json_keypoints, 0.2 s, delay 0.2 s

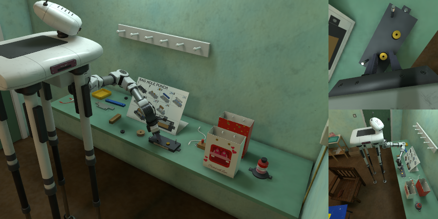R 498 -376 802, 24 -26 -93, -74 -67 0, 32. Base. Camera -726 -1129 1834, 75 44 -50, 53 -85 4
{"arm": {"points": [469.6, -344.4, 913.7, 517.7, -358.9, 801.7, 479.2, -393.3, 801.6]}, "base": [0.0, 0.0, 0.000]}

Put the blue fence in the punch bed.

{"arm": {"points": [483.2, -309.4, 976.7, 534.2, -323.0, 865.9, 493.9, -355.2, 863.3]}, "base": [0.0, -0.2, 0.000]}
